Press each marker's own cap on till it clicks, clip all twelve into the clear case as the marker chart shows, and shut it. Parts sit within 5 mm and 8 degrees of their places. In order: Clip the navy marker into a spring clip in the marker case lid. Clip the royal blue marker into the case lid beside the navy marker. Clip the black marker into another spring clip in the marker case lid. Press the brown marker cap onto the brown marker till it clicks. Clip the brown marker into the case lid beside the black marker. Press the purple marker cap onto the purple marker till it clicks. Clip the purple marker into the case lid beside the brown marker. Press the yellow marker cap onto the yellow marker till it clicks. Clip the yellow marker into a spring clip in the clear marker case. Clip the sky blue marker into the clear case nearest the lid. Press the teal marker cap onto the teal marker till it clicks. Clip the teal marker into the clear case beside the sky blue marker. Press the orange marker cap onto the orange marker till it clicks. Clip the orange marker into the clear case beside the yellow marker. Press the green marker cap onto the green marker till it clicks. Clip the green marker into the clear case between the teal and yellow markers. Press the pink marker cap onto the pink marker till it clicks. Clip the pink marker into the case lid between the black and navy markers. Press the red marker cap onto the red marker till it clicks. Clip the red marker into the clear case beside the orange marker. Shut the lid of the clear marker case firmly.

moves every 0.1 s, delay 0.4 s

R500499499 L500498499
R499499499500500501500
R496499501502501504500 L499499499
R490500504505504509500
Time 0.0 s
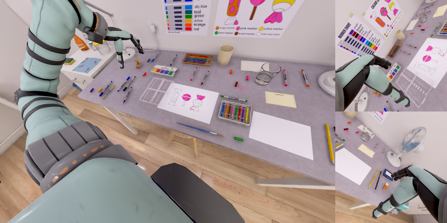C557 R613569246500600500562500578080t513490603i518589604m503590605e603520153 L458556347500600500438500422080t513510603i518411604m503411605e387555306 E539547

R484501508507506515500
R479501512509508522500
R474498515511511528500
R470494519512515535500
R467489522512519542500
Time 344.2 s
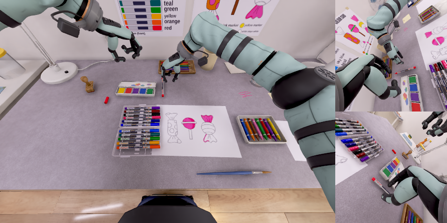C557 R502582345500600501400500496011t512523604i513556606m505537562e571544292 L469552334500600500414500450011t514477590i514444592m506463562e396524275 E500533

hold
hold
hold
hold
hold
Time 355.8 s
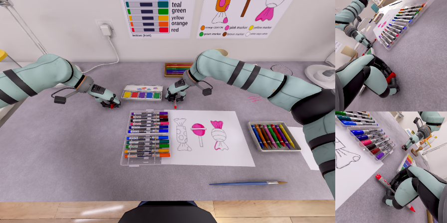C557 R508599330500600500400500500002t515528590i516550591m505536562e588553286 L441599321500600500400500500003t514472591i515449591m506463562e381546262 E500533

Rt501505498i501495498m500500497 Lt501495497i501504498
R500497499 L500498499t501494497i501505498
R500494499t500505498i501495498m500500497 L500494499t501495498m500500497
R500487499m500500497 L500487499
R501479498 L500479498m500500497
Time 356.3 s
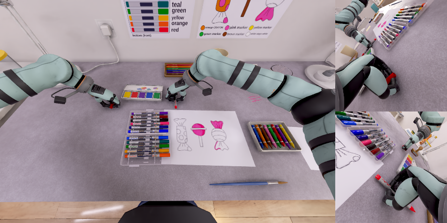C557 R508599329500600500400500500001t515529590i516548590m505536561e588553286 L441599321499600500400499500002t514472590i516452590m506463560e381546262 E500533

R492477492500499500500i500495498m500500497 L498475499500498500500i501505498m500500497
R472482481500497500500 L491477501500492500500t501495498
R457487473500495500500 L486480503500487500500
R452488469500494500500t501506498m500501498 L484482504500486500500m500499498
R453489469500494501500e468492509 L490482503500486500500
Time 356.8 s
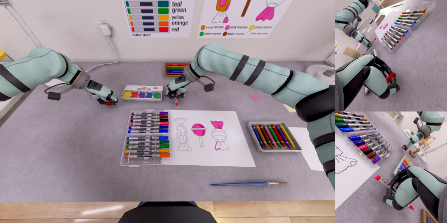C557 R507593329500600500400500500000t515529590i516547591m505536557e588550286 L441593321499600500400499499001t515472589i516452591m506463556e380543261 E500533

R454488469500495501500e466492508 L501482503500487500500
R454488469500495501500e463494507 L512486502500491500500
R454488469500494501500 L521493500500495500500
R454488470500494500500 L526497500
R454488469500495500500 L528498499
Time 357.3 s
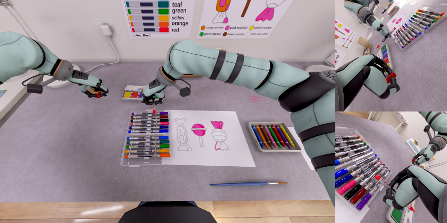C557 R484587314500600500400500490000t515529590i516547591m506537554e576546291 L435583323499600500403499476002t515472589i516452591m506462553e377537256 E500533

R463490475500496501500 L523498498
R483494487 L512498499
L504498499
hold
R501499499
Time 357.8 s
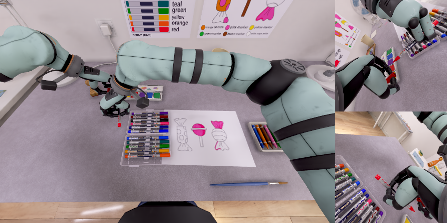C557 R458581298501600500402501480000t515529590i516547591m506537554e554540293 L447580323499600499405499469002t515472589i516452591m506462553e380536260 E500533

R500499499501499501500 L500498499502500500500
R501499500501498501500 L501498498506499501500e498497497
R501498500 L502499497507499501500
R501498501 L502499497504500501500
R500499503 L502498495
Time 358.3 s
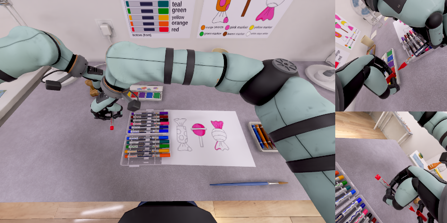C557 R455580296500600500402500479000t515529590i516547591m506537554e550540292 L448580324500600500405500469002t515472589i516452591m506462553e381537261 E500533

R499499505 L502498493
R499498505 L502498493
R499498506 L503499492
R500498505 L503499493
hold
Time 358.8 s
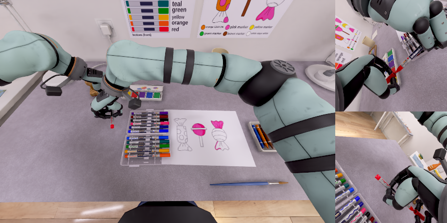C557 R455580297499600500403499477000t515529590i516547591m506537554e549540292 L449580322498600507405500469002t515472589i516452591m506462553e379535259 E500533

R501499499
hold
hold
Rt501508497i502492496 Lt501492498i501508496
Rt502515492i503486490m500500501 L501498499501499500500t502485493i502514491m500500501
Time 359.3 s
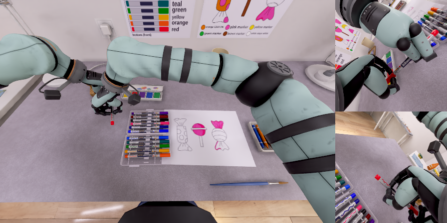C557 R454580300499600500403499477000t515529590i516547591m506537554e548541292 L449580320498600507405500469002t515472589i516452591m506462553e379535257 E500533

R501498500500502500500t503522486i505480484 L501498498502496500500t503478487i504520485
R500498500500504500500t503522485i504480483m500501500 L501498497502494501500t504478486
R500499500i504479482 L501498497501495500500t504478486i504521484m500500499
R500499502t503521486i505479482m500500499 L501498497500496500500
R500498502500499500500m500500499 L502499497500496500500i505521484
R501498502501498500500 L502499496500497500500
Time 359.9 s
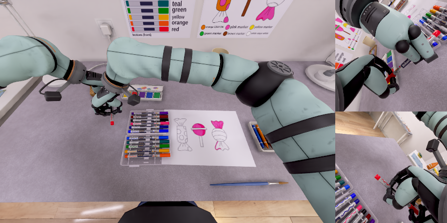C557 R454580300499600500402499479000t515531589i516547591m506537554e548541292 L449580320498600509406501465000t514470589i516453591m506462554e378534256 E500533

R501498503501498500500 L502498495500497500500
R500498503500498500500 L502498496501497500500
R500498503500498500500 L503499495501497500500
R501498504 L503499495500496500500
L502499495500493500500
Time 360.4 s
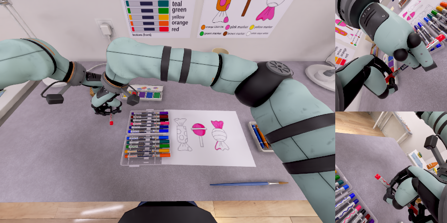C557 R454580300500600501402500478000t515531589i516547591m506538553e548541292 L449580319497600509409501458000t512469589i515453591m506462553e378533255 E500533

L502499495500491500500
R501498503500500500500
L502499496500500500500
R501498503500502500500 L502499496500508500500t510480488i505521482
R501498503500504500500 L502499496500514500500
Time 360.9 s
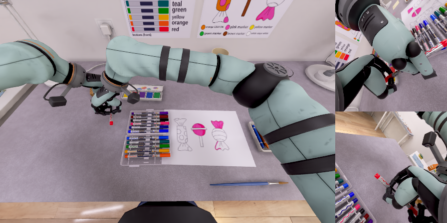C557 R454580301500600500403500476000t516531590i516546591m506538553e547541292 L449580319496600509413501450000t510469589i515453592m506462553e377533254 E500533

R502498503501504500500 L502500496500513501500
R502497504501503500500 L502499496500508501500
R502497504500499500500 L502499496501499500500
R501498503500496500500 L502499495501492499500
R501498503 L502499495500494500500
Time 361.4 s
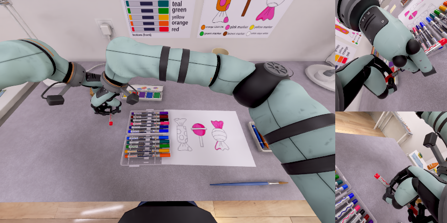C557 R453580301500600500402500478000t517531590i516546591m506538553e547541292 L450580319497600509410501457000t511469589i516453592m506462553e377533255 E500533

L502498496500498500500
R502498504500500500500
hold
hold
R502498501500503500500 L502499498500504501500
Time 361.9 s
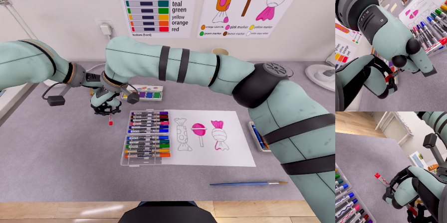C557 R453580301500600501403500476000t517531590i516546591m506538553e547541292 L450580319497600509411501453000t511469589i516453592m506462553e377533255 E500533

R503498498500505500500 L502499500500508501500t510480488i506521482
R503498497500506500500 L501499501501510500500
R502498496500505500500 L500499502501509500500
R501498496500503500500 L500498502500506501500
Rt503520487i505478481 L500498501
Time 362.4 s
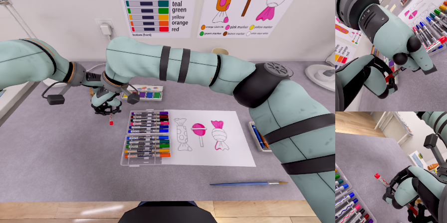C557 R454580301500600501403500478000t516531589i516547591m506538553e547541292 L450580319497600508410501457000t512469589i516453591m506462553e377533255 E500533

hold
hold
Rt504517490i505481484 Lt502488495i503512493
Rt503513494i504484488 Lt500499500i500501500
Rt503510496i503486490 Lt500501500i500499500
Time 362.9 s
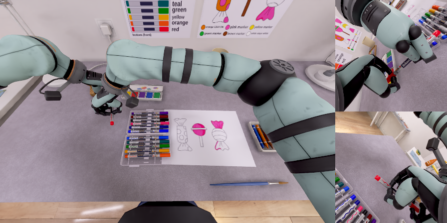C557 R454580300500600500401500484000t513531590i516547592m506538553e549540292 L449580320497600509406500467000t517470590i516454591m506462553e378535257 E500533

Rt503508497i503488491 Lt500501499
Rt502507497i502489492 Lt500501499i500498499
Rt502506498i502490493 Lt500502499i500498499
Lt499506500i499492500m500501504
Rt501506498i500491494 Lt498507501m500500505
Ri500492494 Lt498504501m499500506
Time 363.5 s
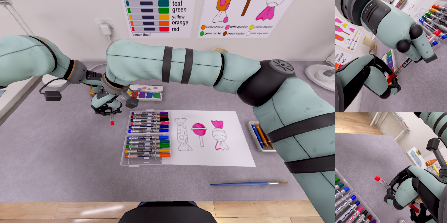C557 R454580300500600500401500484000t514531590i515547592m506538553e549540292 L449580320497600509406500467003t517473590i515452592m506462553e378535257 E500533

Li500499500m499500505
R504498497t501506497i496494495 L499498506t499498500m500500504
R510498493t502506497e510498501 L494498519t500497500m500501503e507503511
R515499490t503506497e515497501 L484499527
R515498489i501493496 L472499528
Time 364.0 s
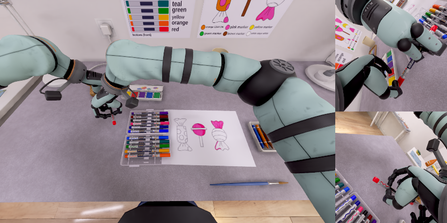C557 R454580300500600500401500484000t514529591i521545591m506538553e549540292 L449580320497600509406500467014t515480590i515444591m506463557e378535257 E500533

R515499492500507500500i501494496 L473498520m500500501
R515501499500519500500 L486498508
R516501503500526500500 L497498501
R516501503500529500500
R515501503500530500500
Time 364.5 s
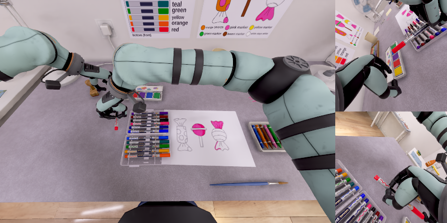C557 R459580296500600501401500484001t516529591i516546591m506538553e554538293 L441581331498600508406500467010t515477590i515444591m505464562e380536260 E500533

R514502504499529500500
R515502504499529500500
R515502504500530500500
R515501504500530500500
R515501504500530500500
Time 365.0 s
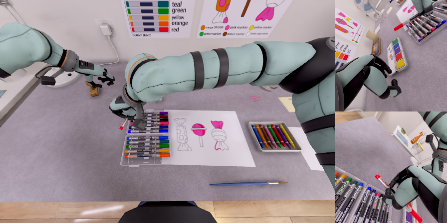C557 R467582298500600501405500530001t516529591i516546591m506538553e563529292 L438581333497600509406500467010t515477590i515444591m505464562e380537260 E500533

R515502504500529500500
R515502503500529500500
R515501504500530500500
R515501504500530499500
R515502503500529499500
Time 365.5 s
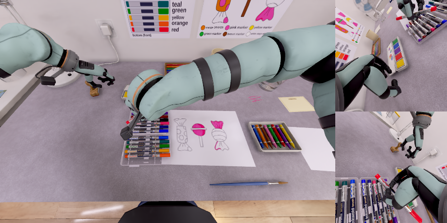C557 R476584301500600500436500577001t516529591i516546591m506538553e563522290 L438581333497600509406500467010t515477590i515444591m505464562e380537261 E500533

R515502503500530500500
R512501503500523500500
R506499501500511499500
hold
hold
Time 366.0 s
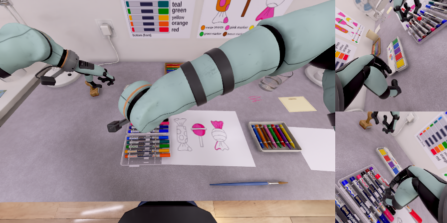C557 R483586303501600500481500598001t516529591i516546591m506538553e556514287 L438581333497600509406500467010t515477590i515444591m505464562e380537261 E500533

hold
Rt499507497i501494497
B499500500
B492503500
B478507500
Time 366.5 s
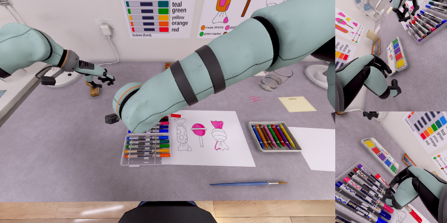C557 R487586304501600500508500600001t516529591i516546591m506538553e552510286 L438581333497600509406500467010t515477590i515444591m505464562e380537261 E500533

B464510500
R499495493 B454513500
B449515500
B448515500
B453514500
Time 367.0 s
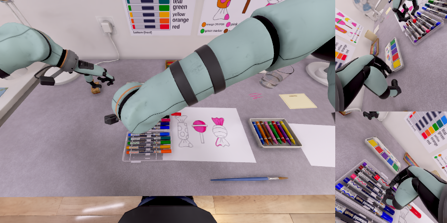C557 R486587303501600499508501600000t515529591i516546591m506538553e551509283 L438581332497600508406500467010t515477590i515444591m505464562e380536258 E500533

B463511500
B477507500
R502500502500500501500 B491503500
hold
hold
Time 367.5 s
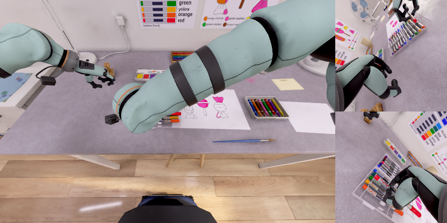C557 R487586305501600500508500600000t515529591i516546591m506538553e553511289 L438581334497600509406501467010t515477590i515444591m505464562e381537264 E500533

hold
R500496496
hold
R501499499
hold
